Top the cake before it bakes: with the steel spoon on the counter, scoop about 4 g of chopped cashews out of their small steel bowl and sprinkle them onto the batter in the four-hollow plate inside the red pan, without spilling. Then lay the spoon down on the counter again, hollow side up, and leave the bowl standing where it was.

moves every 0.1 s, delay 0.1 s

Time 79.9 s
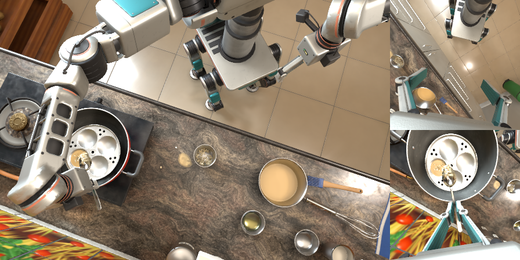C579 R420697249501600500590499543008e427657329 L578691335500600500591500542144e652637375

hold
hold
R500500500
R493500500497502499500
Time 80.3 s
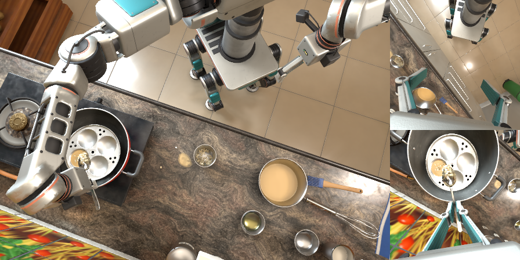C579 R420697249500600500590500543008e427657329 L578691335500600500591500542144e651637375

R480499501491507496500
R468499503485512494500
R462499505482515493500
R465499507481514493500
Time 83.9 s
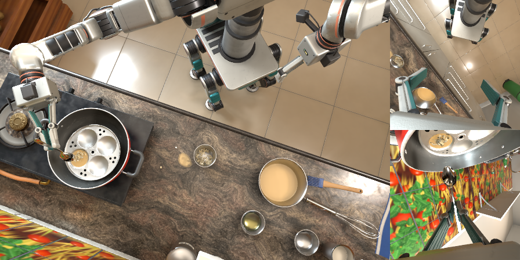C579 R398680277537511408593500537008e409718395 L578691335500600500591500542144e652637375

R513485478515482509500
R515489479515482509500e484440458
R517494479514482509500e490444455
R520497479514482510500e497450452
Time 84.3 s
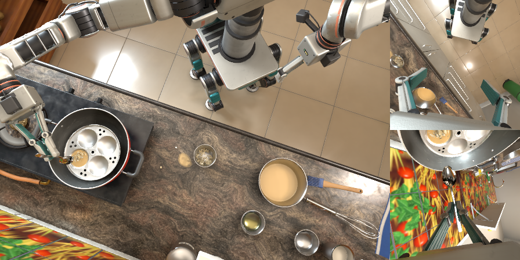C579 R402675270553531421583500556008e402698382 L578691335500600500591500542144e652637375

R523500479513481511500
R527500479512481512500
R530502479511481512500
R533503478510481512500
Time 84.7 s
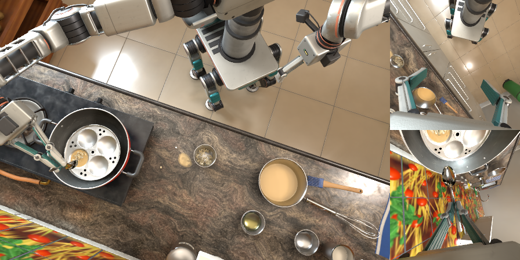C579 R409675263563548440569500572008e403682365 L578691335500600500591500542144e651637375

R536504479509480513500
R538504479508480513500
R540504480508480514500
R542505481507480514500
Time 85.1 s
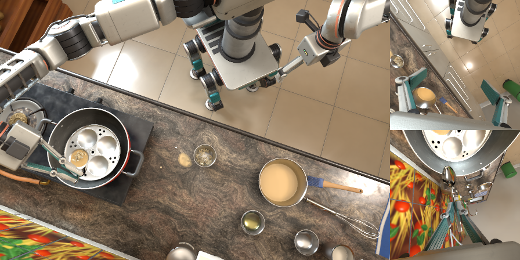C579 R421676255567563461551500586008e411673346 L578691335500600500591500542144e651637375

R543506482506480514500
R543506484505480515500
R543506485504480515500
R543506487503480515500
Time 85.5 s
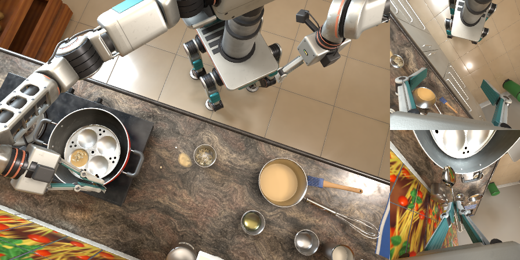C579 R435678249563576481529500596008e423665330 L578691335500600500591500542144e651637375

R542507488502479515500e537473472
R541508490502479515500e535473478
R539508492501480515500e532477481
R538508493499480515500
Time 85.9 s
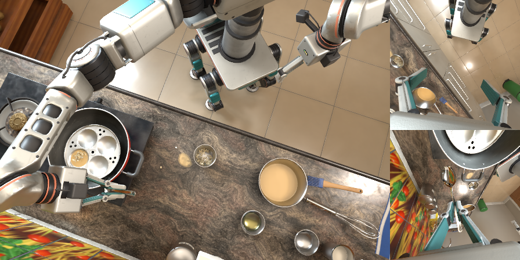C579 R449681245551586497506500600008e435657321 L578691335500600500591500542144e651636375

R536510495498480515500
R535510495498479515500
R532513498497479515500
R530517500496479515500
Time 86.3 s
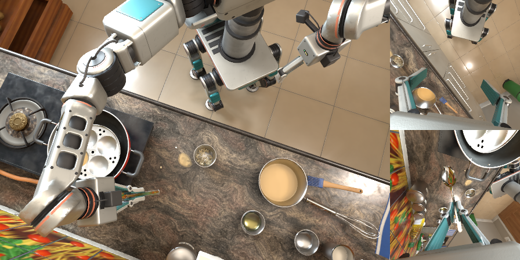C579 R461684243535593506482500598008e443654317 L578691335500600500591500542144e651637375

R528524500495480514500e502504497
R527530500495480513500
R525535500494480513500
R524539501493479512500
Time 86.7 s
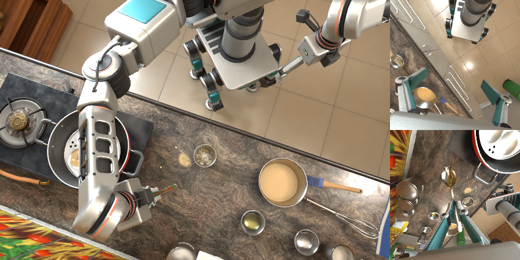C579 R470692243517598508460500591008e443656316 L578691335500600500591500542144e651637375

R522543500492479511500
R520547500492479511500
R518550500491479511500
R517552499490479510500
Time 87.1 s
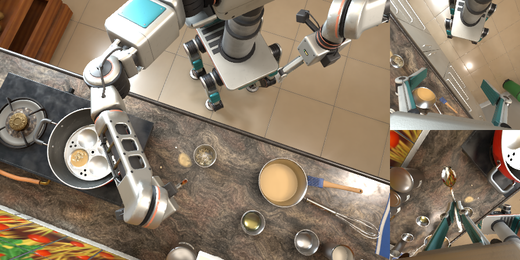C579 R477707243502600502439500579008e441663315 L578691335500600500591500542144e651637375

R515555498489479509500
R513558497489479508500
R512562496489479508500
R511565495488480507500
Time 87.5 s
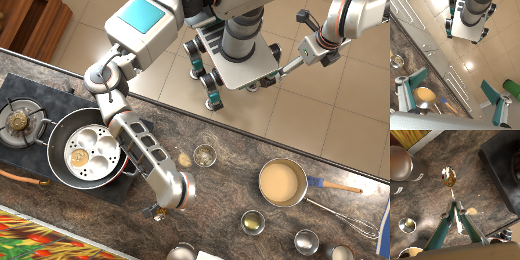C579 R482725242491599489421500562008e438671316 L578691335500600500591500542144e651637375

R510568494488480506500
R508568494489482505500
R505558495492487503500
R503544497
